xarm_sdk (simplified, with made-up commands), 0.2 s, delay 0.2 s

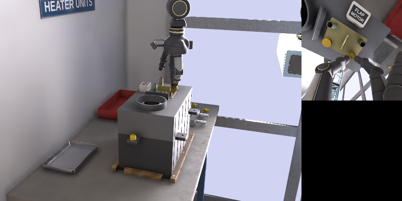R 551 22 286, 0 0 -100, 47 -88 1, 11, tips 0 -17 176, 30 125 157, 0 17 180, -30 125 157. Base. Camera 277 1220 651, 28 -89 -35, -95 -30 2
arm.set_servo_cartesian([550.9, 22.3, 285.8, 179.7, 0.0, 28.1])
arm.set_gripper_position(62)
arm.move_thumb(0.0, -17.0, 175.5)
arm.move_index(30.3, 124.8, 156.9)
arm.move_middle(0.0, 17.3, 180.4)
arm.move_ring(-30.3, 124.9, 156.8)
base.move(0.0, 0.0, 0.0)

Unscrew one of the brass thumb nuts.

arm.set_servo_cartesian([551.3, 22.4, 285.8, 179.8, -0.5, -29.4])
arm.set_gripper_position(47)
arm.move_thumb(0.0, -16.9, 175.4)
arm.move_index(30.3, 124.4, 157.0)
arm.move_middle(0.0, 14.6, 178.4)
arm.move_ring(-30.3, 125.0, 157.0)
base.move(0.1, 0.0, 0.0)
